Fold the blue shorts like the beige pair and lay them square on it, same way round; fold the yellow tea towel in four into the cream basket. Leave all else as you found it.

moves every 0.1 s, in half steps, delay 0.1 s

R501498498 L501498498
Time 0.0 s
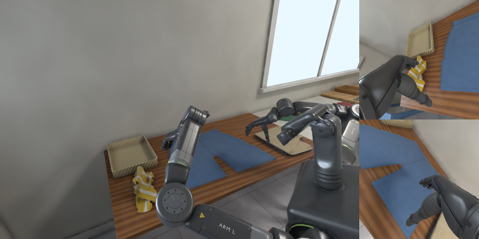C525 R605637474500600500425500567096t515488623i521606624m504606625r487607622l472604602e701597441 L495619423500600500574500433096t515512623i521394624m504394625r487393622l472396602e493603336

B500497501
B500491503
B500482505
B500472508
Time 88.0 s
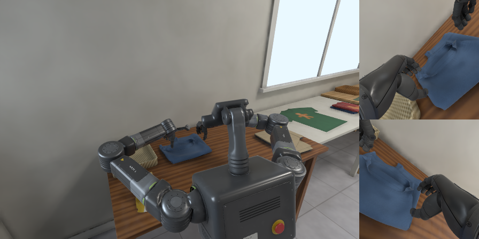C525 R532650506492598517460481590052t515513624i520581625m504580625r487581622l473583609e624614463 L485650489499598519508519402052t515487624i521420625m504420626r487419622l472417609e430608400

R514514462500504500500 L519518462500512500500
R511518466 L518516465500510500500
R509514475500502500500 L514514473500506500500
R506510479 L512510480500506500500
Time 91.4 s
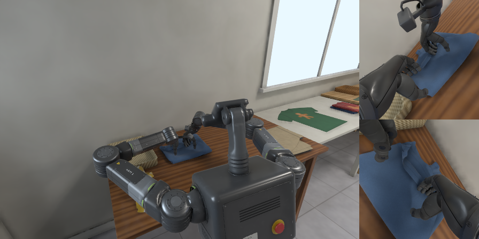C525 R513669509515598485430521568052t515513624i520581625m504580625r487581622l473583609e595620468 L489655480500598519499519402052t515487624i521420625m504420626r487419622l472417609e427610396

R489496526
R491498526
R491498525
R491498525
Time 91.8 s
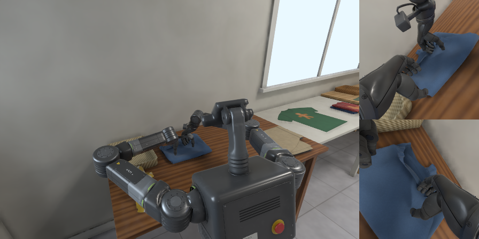C525 R511669514515598485430521568052t515513624i520581625m504580625r487581622l473583609e590621467 L489655480500598519499519402052t515487624i521420625m504420626r487419622l472417609e427610396

R489498524
R491498525
R491498525
R491498525i501500500
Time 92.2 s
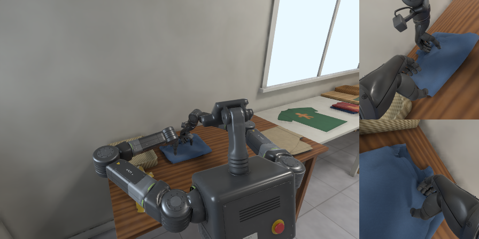C525 R508669520515598485430521568052t515513624i520580625m504580625r487581622l473583609e584621467 L489655480500598519499519402052t515487624i521420625m504420626r487419622l472417609e427610396

R492498523
R494498513
hold
hold
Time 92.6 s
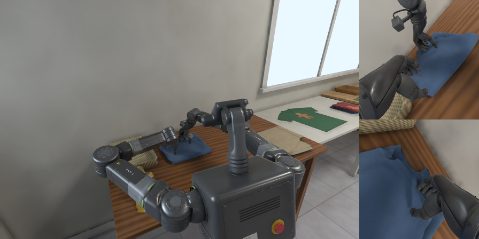C525 R507669524515598485430521568052t515513624i521580625m504580625r487581622l473583609e577622465 L489655480500598519499519402052t515487624i521420625m504420626r487419622l472417609e427610396

hold
R500496508
R496496515
R494496515
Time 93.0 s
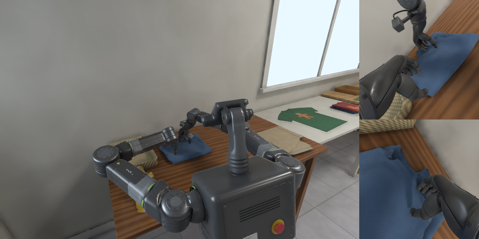C525 R506669525515598486430521568052t515513624i521580625m504580625r487581622l473583609e576622465 L489655480500598519499519402052t515487624i521420625m504420626r487419622l472417609e427610396

R495494511504502501500
R497486510505502504500
R499478510507504506500
R499472510508504508500
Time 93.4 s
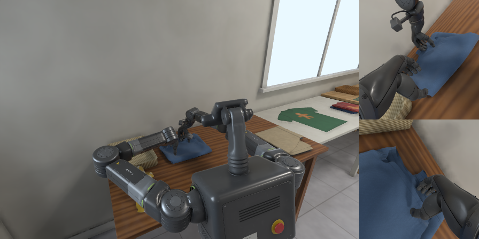C525 R505668528514598487430519569052t515513624i521580625m504580625r487581622l473583609e571621463 L489655480500598519499519402052t515487624i521420625m504420626r487419622l472417609e427610396

R500470508508504508500
R501470504506504508500
R506470502507504506500e524484504
R512472495509506506500
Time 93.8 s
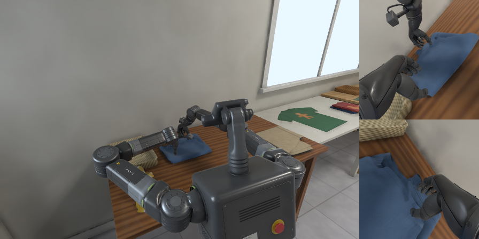C525 R504663530509599491431512571052t515513624i521580625m504580625r487581622l473583609e574620464 L489655480500598519499519402052t515487624i521420625m504420626r487419622l472417609e427610396

R520474489509508506500
R525474484510510509500
R532474480508510508500
R536476475508510508500
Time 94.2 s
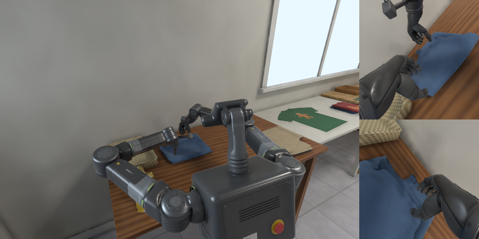C525 R507658529504600497434505575052t515513624i521580625m504580625r487581622l473583609e585616466 L489655480500598519499519402052t515487624i521420625m504420626r487419622l472417609e427610396

R539476471509510506500
R540480467509508506500
R542482468509508506500
R540486467508508508500
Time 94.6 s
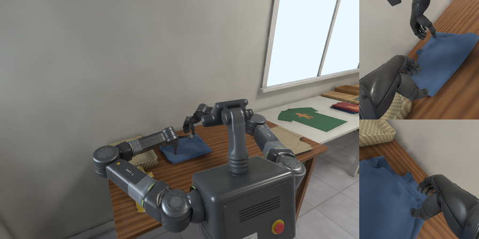C525 R514654524499600503439497580052t515513624i521580625m504580625r487581622l473583609e599614467 L489655480500598519499519402052t515487624i521420625m504420626r487419622l472417609e427610396

R538488467508510508500
R534494468507510506500e548492492
R531498469503510503500
R529502469504510501500
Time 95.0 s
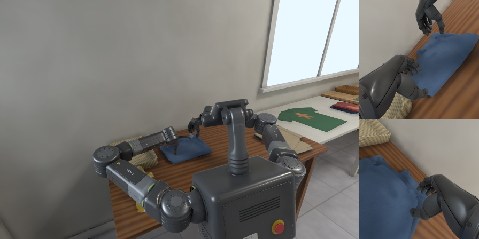C525 R521652519494599509445489583052t515513624i521580625m504580625r487581622l473583609e612613466 L489655480500598519499519402052t515487624i521420625m504420626r487419622l472417609e427610396

R527504468504510501500
R526506466504510501500
R525506463503510503500
R525510461503510503500
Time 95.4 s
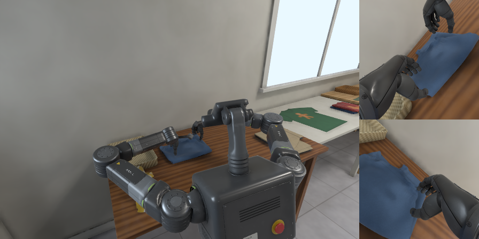C525 R526653513493599512451486586052t515513624i521580625m504580625r487581622l473583609e619613465 L489655480500598519499519402052t515487624i521420625m504420626r487419622l472417609e427610396

R525512461504510501500
R521516460502510501500
R519516462502510501500e518500495
R516516465502508501500
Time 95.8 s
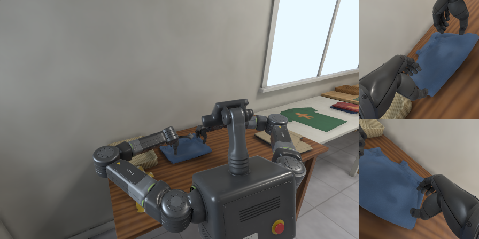C525 R531656505493599516457483589052t515513624i521580625m504580625r487581622l473583609e624614463 L490655480500598519499519402052t515487624i521420625m504420626r487419622l472417609e427610396

R514512471504506501500
R511510476502504501500
R509508484500504500500
R505504491500502500500
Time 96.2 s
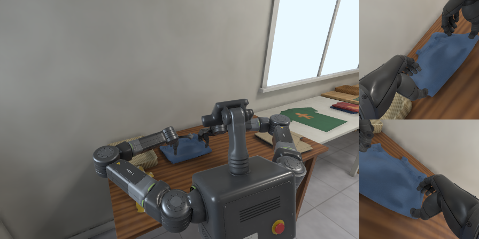C525 R534659500493598518462481590052t515513624i521580625m504580625r487581622l473583609e626615462 L490655480500598519499519402052t515487624i521420625m504420626r487419622l472417609e427610396

hold
hold
hold
R501502498 L502502501
R499506496 L504510501
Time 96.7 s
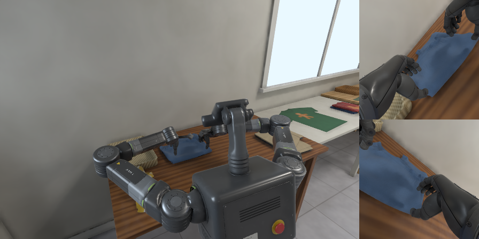C525 R534660499493598518463481591052t515513624i521580625m504580625r487581622l473583609e627615462 L490655480500598519499519402052t515487624i521420625m504420626r487419622l472417609e427610396

R499512496 L506520502
R499516496 L508526502
R499520496502500501500 L508528502
R499522496 L506530502502500501500
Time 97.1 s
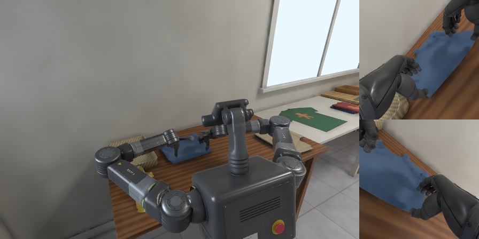C525 R534663498493598518462481591052t515513624i521580625m504580625r487581622l473583609e627617463 L491659480500598519499519402052t515487624i521420625m504420626r487419622l472417609e427612398

R499522496 L504532499
R499522496 L504532499e502514507
R499522498 L502532499
R501522498 L502532499
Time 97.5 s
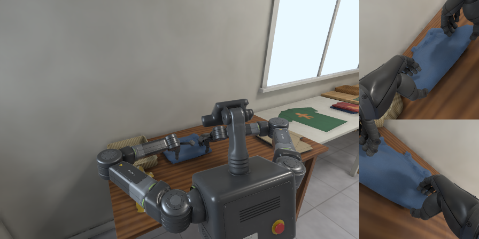C525 R534668498493598518463480591052t515513624i521580625m504580625r487581622l473583609e626619463 L491666481500598520499520402052t515487624i521420625m504420626r487419622l472417609e428615399

R501522498 L501534498
R501520498e498506501 L501530498
R501518498 L499524498
R501512498 L501516498
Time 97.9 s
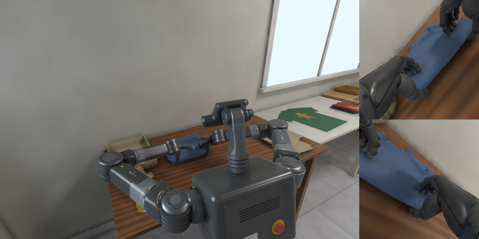C525 R534673498493598518463480591052t515513624i521580625m504580625r487581622l473583609e626622463 L492672481500598520499520402052t515487624i521420625m504420626r487419622l472417609e428619400

L501508498
hold
hold
hold
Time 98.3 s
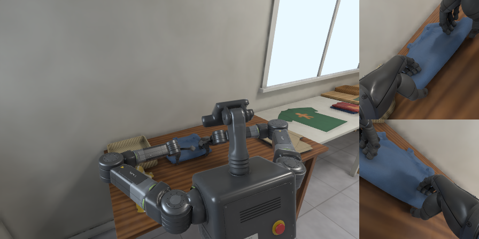C525 R534673498493598518463480591051t515514624i521580625m504580625r487581622l473583609e626622463 L492673481500598520499520402051t515486624i521420625m504420626r487419622l472417609e428620400

R499504502502500501500t500505500i500495500m500495500r500495500l500496500 L499506502502500499500t500495500i500505500m500505500r500505500l500504500
R499504504506500502500 L499506504506500500500
R498504506507500504500i500495500m500495500r500495500 L498506506508500500500i500505500m500505500r500505500l500504500
R498504508507500504500t501504500i500496500m500495500r500495500l500496500 L498506506508500500500i500505500m500506500r500506500l500504500
R498504508508502502500t501504500i500496500r500495500 L500506506508498500500t501495500m500506500r500506500l500504500
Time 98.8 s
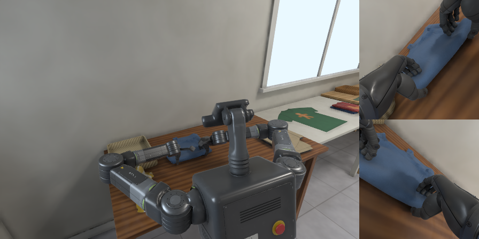C525 R533673498492598520463478590044t514516624i521575625m504576625r487576622l473579609e626622463 L492673481501598522498522402045t514485624i521425625m504424626r487424622l472421609e428621400

R498506508510502503500t501504500i500496500m500495500r500495500l500496500 L500506506510498501500i500504500m500506500r500506500l500505500
R498506506512500503500t500504500i500496500m500496500r500495500l500496500 L500508506512500501500t500496500i500504500m500506499r500506500l500505500
R498506506513500506500t500504500i500496500m500496500r500495500l500496500 L498508506515500500500t500496500i500504500m500506499r500506500l500505500
R500506506513500506500t500504500i500496500m500495500r500495500l500496500 L498508506515500500500t500496500i500504500m500506500r500506500l500505500
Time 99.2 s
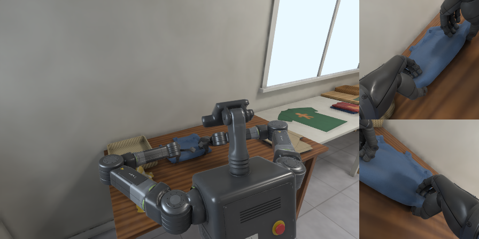C525 R533673500490596526463472589036t515519624i521570625m504570625r487570622l472574609e626624463 L492673483500596528499528404036t515482624i521430625m504432626r487431622l472427609e427623400

R500506506515500506500t500504500i500496500r500495500l500496500 L498508506516500500500t500496500i500504500r500506500l500505500e497518495
R500508506517500507500t500504500i500496500m500495500r500495500l500495500 L498508506518500501500t500496500i500504500m500505500r500506500l501505500
R499508504521500508500t500504500i500496500m500495500r500494500l500495500 L498508506521500499500t500497501i500505500m500506500r500506499l501506500
R499508504521502508500t500504500i500496500m500495500r500494500l500494500 L499508504521500499500t500497501i500505500m500506500r500506499l500506500
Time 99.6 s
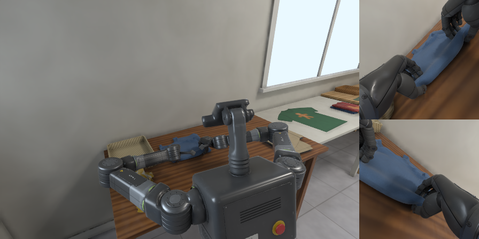C525 R532672501486593534465463586026t515524624i521565625m504565625r487563622l472568610e627626463 L492673484500593537499537407025t515476624i521435625m504437626r487439622l472433609e426625398

R499506504519502507500t500503501i500496500m500495500r500494500l500494500 L499508504519500499500t500497501i500505500m500506500r500506500l500505500
R498504506t500502501i500496500m500495500r500494500l500494500 L498506506512498501500t500497500i500505500m500507499r500505500l500506500
R498502506506500502500t500502501i500496500m500495500r500494499l500494500 L498504506t499496500i500505500m500507499r500505500l500506500
Rt500504500i500496500m500494500r500493499l500494500 L500502506502500501500t499496500i500506500m500507499r500506500l500506500
